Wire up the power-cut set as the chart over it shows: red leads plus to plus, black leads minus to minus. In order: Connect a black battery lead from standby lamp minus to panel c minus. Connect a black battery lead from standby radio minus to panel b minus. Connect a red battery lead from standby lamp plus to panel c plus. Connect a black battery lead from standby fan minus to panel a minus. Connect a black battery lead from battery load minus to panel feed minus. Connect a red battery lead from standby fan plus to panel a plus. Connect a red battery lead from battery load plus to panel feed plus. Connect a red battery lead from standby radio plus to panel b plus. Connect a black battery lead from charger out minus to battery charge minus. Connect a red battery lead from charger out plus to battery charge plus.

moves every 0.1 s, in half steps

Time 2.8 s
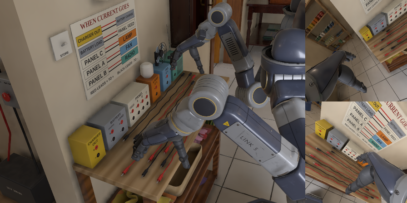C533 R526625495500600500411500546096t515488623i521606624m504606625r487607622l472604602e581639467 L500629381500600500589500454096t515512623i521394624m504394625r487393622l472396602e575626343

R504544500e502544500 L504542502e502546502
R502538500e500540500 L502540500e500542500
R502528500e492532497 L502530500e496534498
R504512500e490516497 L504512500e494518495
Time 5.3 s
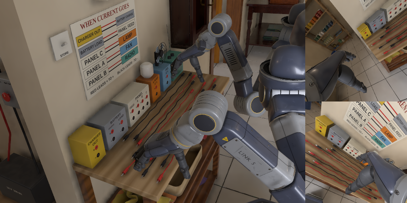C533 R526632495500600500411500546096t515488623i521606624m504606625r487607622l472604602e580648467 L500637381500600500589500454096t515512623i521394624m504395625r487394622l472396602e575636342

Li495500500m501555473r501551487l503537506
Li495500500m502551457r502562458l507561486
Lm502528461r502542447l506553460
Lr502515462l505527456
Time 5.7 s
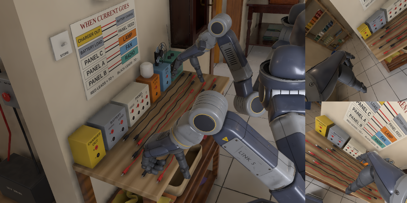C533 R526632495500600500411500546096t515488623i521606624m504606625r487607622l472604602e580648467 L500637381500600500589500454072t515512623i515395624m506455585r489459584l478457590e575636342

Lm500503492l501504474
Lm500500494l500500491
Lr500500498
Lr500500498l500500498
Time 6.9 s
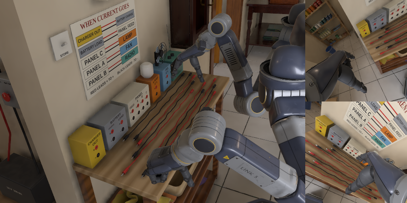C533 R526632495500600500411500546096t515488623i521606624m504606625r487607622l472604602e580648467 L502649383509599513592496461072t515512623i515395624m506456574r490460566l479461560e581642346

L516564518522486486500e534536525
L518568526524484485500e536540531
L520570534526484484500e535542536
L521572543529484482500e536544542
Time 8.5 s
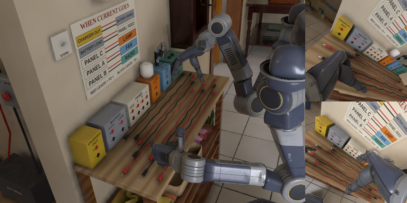C533 R526632495500600500411500546096t515488623i521606624m504606625r487607622l472604602e580648467 L501674457519529594598486485072t515512623i515395624m506456574r490460566l479461560e592676400

L474442606513506511500e452512564
L484458599500512513500
L498478591483516516500
L510500583469520518500e451500532
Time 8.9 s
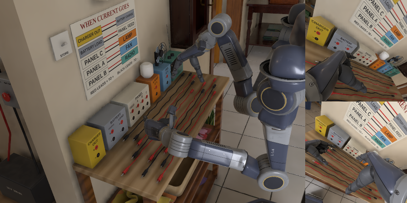C533 R526632495500600500411500546096t515488623i521606624m504606625r487607622l472604602e580648467 L497665479524531592597495476072t515512623i515395624m506456574r490460566l479461560e582678412

L513520568459522521500e450498522
L512534548451524523500e450496517
L511540535446524526500e453494513
L503542519444520527500e453494509
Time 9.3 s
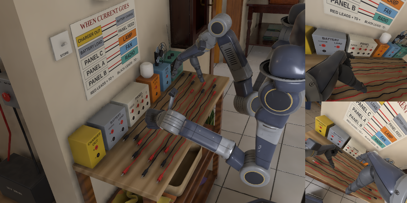C533 R526632495500600500411500546096t515488623i521606624m504606625r487607622l472604602e580648467 L499673490530565570592500460072t515512623i515395624m506456574r490460566l479461560e571677416

L495538503444516527500e454492506
L485532490442514528500e453490504
L478524480445512529500e454490502
L473518471447508528500e456490498
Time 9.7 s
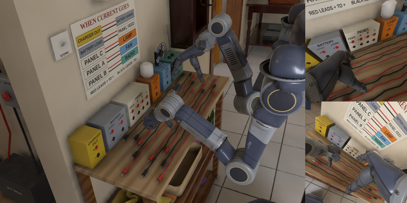C533 R526632495500600500411500546096t515488623i521606624m504606625r487607622l472604602e580648467 L495681487520592533587500450072t515512623i515395624m506456574r490460566l479461560e561675417

L471510466449504527500e458488497
L468502460451504528500e461486495
L467496459453502527500e462486493
L467492459457498525500e464486492
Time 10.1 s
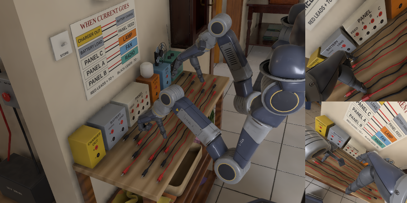C533 R526632495500600500411500546096t515488623i521606624m504606625r487607622l472604602e580648467 L487683477500600497586498448072t515512623i515395624m506456574r490460566l479461560e553673416

L469486458460498523500e467488493
L472482460464498521500e471488493
L476480463467496519500e475488491
L479480468472496519500e477490491
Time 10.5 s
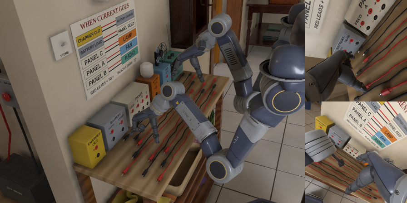C533 R526632495500600500411500546096t515488623i521606624m504606625r487607622l472604602e580648467 L480679467485594469587498451072t515512623i515395624m506456574r490460566l479461560e547670414

R503500501 L482482471475496517500e480492492
L485484476480498513500e484492495
L491486482485498510500e486492496
L495488487489498508500
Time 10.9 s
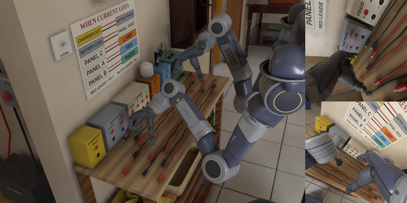C533 R526632495500600500411500546096t515488623i521606624m504606625r487607622l472604602e580648467 L476676461476586455588500453072t515512623i515395624m506456574r490460566l479461560e543669412

L498490492493498504500
hold
L500498500498500501500
hold
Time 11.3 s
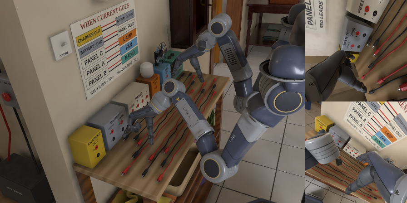C533 R526632495500600500411500546096t515488623i521606624m504606625r487607622l472604602e580648467 L475675459475584452589500454072t515512623i515395624m506456574r490460566l479461560e542668412

hold
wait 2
L504498500
L505498502
hold
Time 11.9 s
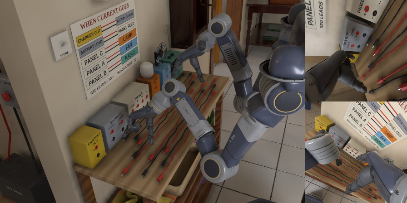C533 R526632495500600500411500546096t515488623i521606624m504606625r487607622l472604602e580648467 L475675459475584452589500454072t515512623i515395624m506456574r490460566l479461560e543668412

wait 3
Ri499500500m500496500
Ri497500500m500476497r500484501l500495502
Ri496500500m501450480r500456492l502471507
Ri495500500m502445456r502438465l506442491
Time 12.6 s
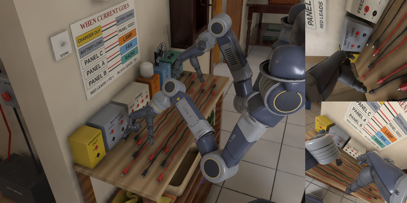C533 R526632495500600500411500546089t515488623i518606624m504579621r487587622l472595606e580648467 L475675459475584451589500454072t515512623i515395624m506456574r490460566l479461560e543668412

Rm502466457r503453448l507442463
Rm501488474r502479458l505467455
Rm501497492l501493467
Rm500499495l500500489
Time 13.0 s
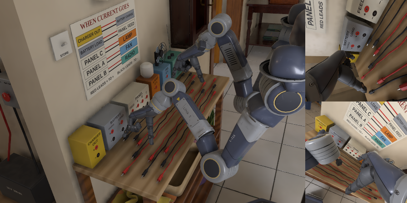C533 R526632495500600500411500546072t515488623i515605624m506544579r490540571l478538565e580648467 L475675459475584452589500454072t515512623i515395624m506456574r490460566l479461560e543668412

Rr500500498l501500498
Rm500500497r500500498l501500498
R502498504r500500498l500501497
R499498512503500501500r500500498l500500498
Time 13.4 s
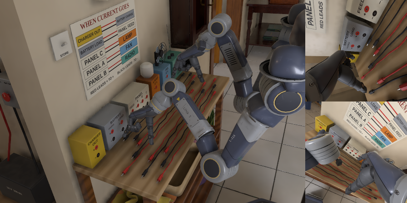C533 R526632495500600500411500546072t515488623i515605624m506544575r490540568l479539560e580648467 L475675459475584452589500454072t515512623i515395624m506456574r490460566l479461560e543668412

R494500523505500502500r500500498l500500499
R489502535511502503500e491512530
R486502546514502504500e488516542 L503498501
R482502557515502503500e488516549
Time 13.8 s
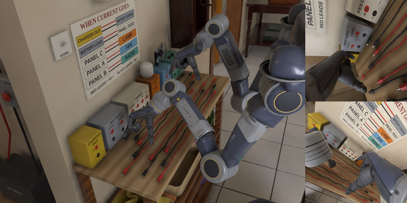C533 R523633503498600507412495547072t515488623i515605624m506543575r490540566l479539559e578650473 L475675459475584452589500454072t515512623i515395624m506456574r490460566l479461560e543668412

R482502566517502502500e488516554
R484506576519502501500e491520561
R486508586521502500500e495522568
R488512594522502500500e501524574
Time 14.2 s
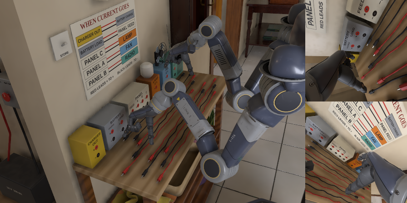C533 R519634519498598522413488547072t515488623i515605624m506543575r490540566l479539559e576654486 L475675459475584452589500454072t515512623i515395624m506456574r490460566l479461560e543668412

R493518599522502500500e509526577
R499522602523502497500e516526578
R505526604521502493500e523526578
R510532605520500492500e529524577
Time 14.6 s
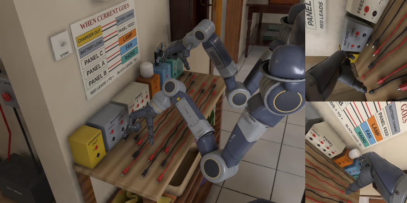C533 R518638542502593538413483546072t515488623i515605624m506543575r490540566l479539559e579660503 L475675459475584452589500454072t515512623i515395624m506456574r490460566l479461560e543668412

R519538605518500491500e538524573
R526542601514500488500e543524565
R530546597511500487500e547522559
R537552591510500488500e552522552
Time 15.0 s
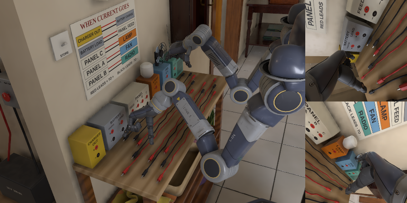C533 R523648565510587548411486544072t515488623i515605624m506543575r490540566l479539559e588665517 L475675460475584452589500454072t515512623i515395624m506456574r490460566l479461560e543668412

R542554584508500489500e556520543
R544554576505500488500e555518537
R547554568503502489500e552516529
R549552558502502490500e550514521
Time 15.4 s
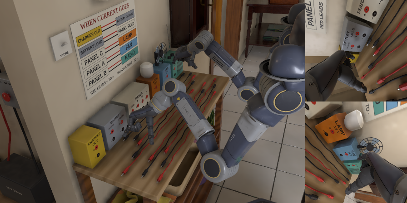C533 R532660583518584551411493544072t515488623i515605624m506543575r490540566l479539559e600669526 L475675460475584451589500454072t515512623i515395624m506456574r490460566l479461560e543668412

R547548550499500494500e546512514
R542544541497500495500e540510508
R537540532497502495500e533508507
R534532525e527506504
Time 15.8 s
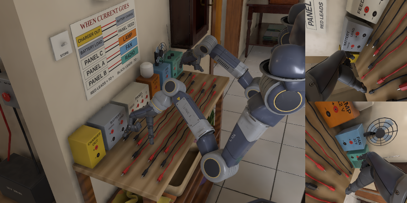C533 R541670592523584550411498545072t515488623i515605624m506543575r490540566l479539559e609671528 L475674460475584451589500454072t515512623i515395624m506456574r490460566l479461560e543668412

R528526519498500496500e523506501
R520518512e514502502
R513512507e510502502
hold
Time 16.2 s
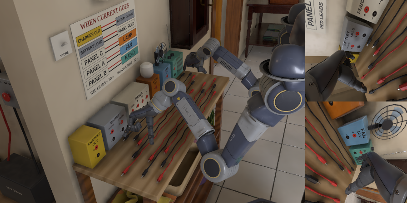C533 R546675596524584549411500545072t515488623i515605624m506543575r490540566l479539559e613672528 L475675460475584451589500454072t515512623i515395624m506456574r490460566l479461560e543668412

hold
hold
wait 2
R504496498
hold
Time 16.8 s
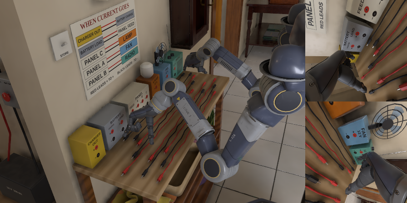C533 R546674596524584549411500545072t515488623i515605624m506543575r490540566l479539559e613672528 L475674460475584451589500454072t515512623i515395624m506456574r490460566l479461560e543668412

R503498496
hold
hold
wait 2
R489542506t500504501i500491502 L490542503t500496501i500510502
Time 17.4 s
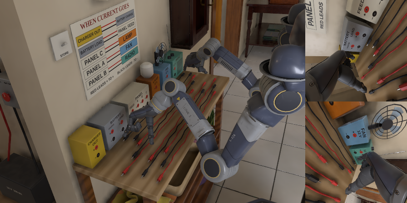C533 R546674595524584549411500545072t515488623i515605624m506543575r490540566l479539559e613672528 L475674460475584451589500454072t515512623i515395624m506456574r490460566l479461560e543668412

R481578510t500512501i500483499 L480578508t500488501i500517499
R485560506i500484497 L486560507i500516497
R496520500500500500500t500511499i500488490 L496520502t500489499i500512489
Rt500510494i501488484 L502502499t500490494i501512484
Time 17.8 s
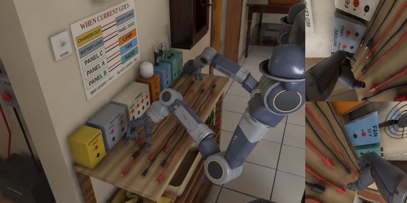C533 R543686597525584549411500545049t515500624i515586621m506543574r490540566l479539559e615673525 L472686461475584451589499454049t515500624i515414620m506456574r490460566l479461560e546670411

R502498499t500513487i501489487 Lt500487487i501511487
Rt500512484i501490493 Lt500488484i501510493
Rt501511488i501491499 Lt501489488i501509499
Rt501511494i501489500 Lt501489494i501511500
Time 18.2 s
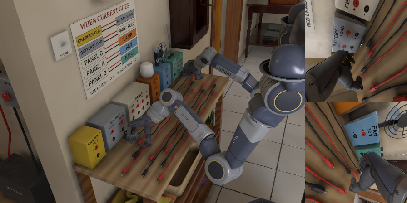C533 R543686597525584548411500545027t516516608i517572608m506543574r490540566l479539559e614673526 L472686461475584451589500454027t516484608i517429608m506456574r490460566l479461560e546670411

Rt501510498i501495500 Lt501490498i500505500
Rt501510499i501495499 Lt501490499i501505500
Rt501507500 Lt501493500
Rt500499500i500497499 Lt500501500i501504499
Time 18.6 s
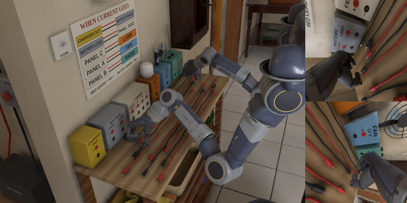C533 R543686597525584549411500545012t517527607i518565608m506543574r490540566l479539559e614673526 L472686461475584451589500454012t517473607i518435608m506456574r490460566l479461560e546670411

Rt500502498i501491497m500500498r500501498l500501498 Lt500498498i501509496m500500498r500499498l500499498
Rt500501500i500500501m500501500r500501500l500501500 Lt500499500i499500500m500500501r500499500l500499500
Ri500501501m500500501l500500501 Lt500498500i499499501m500500501
Rt500501501i499504502m500500501r500500501 Lt500499501i499495502r500500501
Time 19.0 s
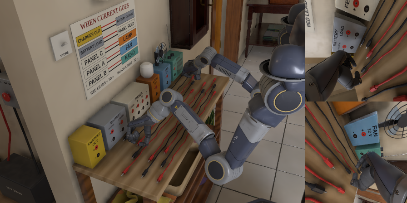C533 R543686597525584549411500545008t517529606i518562608m506544574r490540566l478540559e614673526 L472686461475584451589500454008t517471606i518438607m506456574r490459566l478460560e546670411

hold
Ri500501500 Li500499500
hold
hold
hold
L501498497
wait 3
